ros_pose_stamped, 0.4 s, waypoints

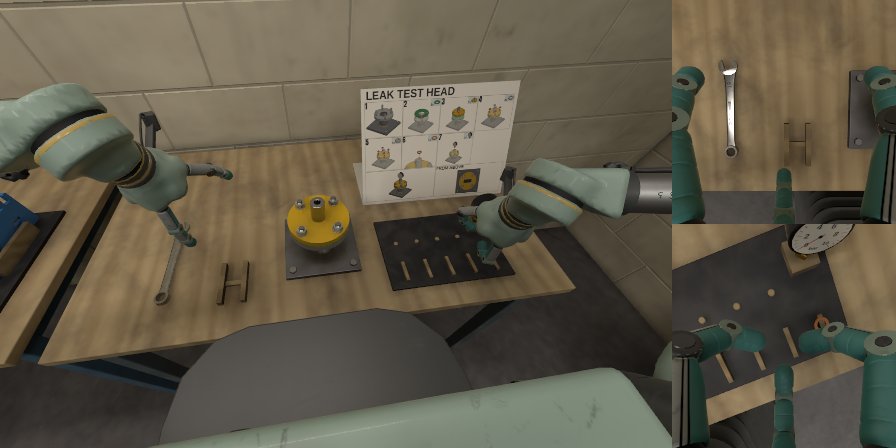R 385 -371 924, 35 -18 -92, -75 -64 -15, 32, tips 0 -26 133, 20 11 132, -20 11 132. L 478 214 1030, 48 0 -88, 43 -87 23, 142, tips 0 82 147, 71 -41 147, -71 -41 147. Base. Head -8 52. Camera 100 -11 1387, 61 -9 -79, -14 -99 0
right_pose: {position: {x: 0.3851, y: -0.3714, z: 0.9245}, orientation: {x: 0.884, y: -0.422, z: 0.199, w: 0.009}}
right_gripper: {position: 0.0318}
right_thumb: {thumb_x: 0.0000, thumb_y: -0.0261, thumb_z: 0.1331}
right_index: {index_x: 0.0200, index_y: 0.0112, index_z: 0.1321}
right_middle: {middle_x: -0.0197, middle_y: 0.0114, middle_z: 0.1319}
left_pose: {position: {x: 0.4779, y: 0.2141, z: 1.0301}, orientation: {x: 0.938, y: 0.246, z: 0.237, w: 0.063}}
left_gripper: {position: 0.1421}
left_thumb: {thumb_x: 0.0000, thumb_y: 0.0818, thumb_z: 0.1468}
left_index: {index_x: 0.0706, index_y: -0.0410, index_z: 0.1466}
left_middle: {middle_x: -0.0711, middle_y: -0.0409, middle_z: 0.1467}
base: {forward: 0.0000, left: 0.0000, turn_left: 0.000}
head: {pan: -0.142, tilt: 0.900}

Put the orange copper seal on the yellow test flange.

right_pose: {position: {x: 0.3735, y: -0.4341, z: 0.8899}, orientation: {x: 0.840, y: -0.487, z: 0.239, w: 0.013}}
right_gripper: {position: 0.0324}
right_thumb: {thumb_x: 0.0000, thumb_y: -0.0240, thumb_z: 0.1331}
right_index: {index_x: 0.0210, index_y: 0.0127, index_z: 0.1323}
right_middle: {middle_x: -0.0206, middle_y: 0.0120, middle_z: 0.1332}
left_pose: {position: {x: 0.4779, y: 0.2138, z: 1.0301}, orientation: {x: 0.938, y: 0.246, z: 0.238, w: 0.062}}
left_gripper: {position: 0.1417}
left_thumb: {thumb_x: 0.0000, thumb_y: 0.0816, thumb_z: 0.1473}
left_index: {index_x: 0.0705, index_y: -0.0409, index_z: 0.1466}
left_middle: {middle_x: -0.0704, middle_y: -0.0412, middle_z: 0.1464}
